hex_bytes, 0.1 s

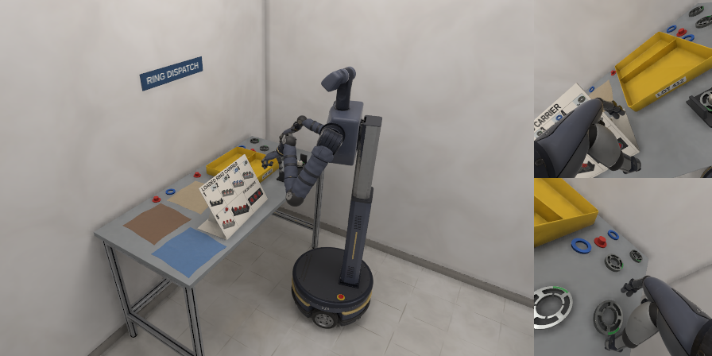R 143 1186 2470, 0 100 -1, -85 0 53, 84, tips 15 -3 125, 24 96 126, 7 96 125, -10 40 66, -22 39 60. L 31 1063 1885, 0 100 0, 89 0 -46, 82, tips 15 2 125, 23 -95 126, 6 -96 126, -10 -41 66, -22 -40 59. Base. Camera 1246, 0 51 86, 100 0 0

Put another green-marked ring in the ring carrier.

8008008008007F8809209800800800800800800800800800800800800800800800800800800800800800251800800800800800800800800800800800800800800800800800800
